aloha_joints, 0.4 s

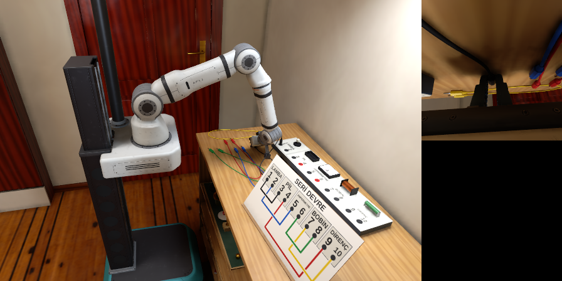R joints 1 63 99 70 49 25, 577 149 16, -3 71 -71, -100 -4 0, 13. Torso joints 574. Base. Camera 85 -1037 817, 18 83 -53, 98 -20 2
[0.016, 1.096, 1.728, 1.214, 0.855, 0.433, 0.11, 0.574, 0.000, 0.000, 0.000]

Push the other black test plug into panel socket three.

[0.015, 1.068, 1.741, 1.197, 0.858, 0.458, 0.00, 0.573, 0.000, 0.000, 0.000]
